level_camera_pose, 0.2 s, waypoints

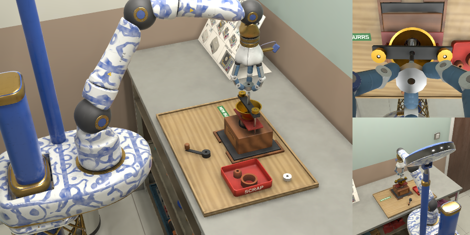R 183 867 1418, 0 100 1, -24 1 -97, 30, tips 0 -23 146, 21 12 146, -19 11 146. Base. Camera 1115, -3 57 82, 100 6 0
R546717605500600501476501403030t500500500i500500500m500500500 B500500500

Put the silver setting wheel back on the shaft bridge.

R546718605500600500477501403015t500510496i487492494m514493494
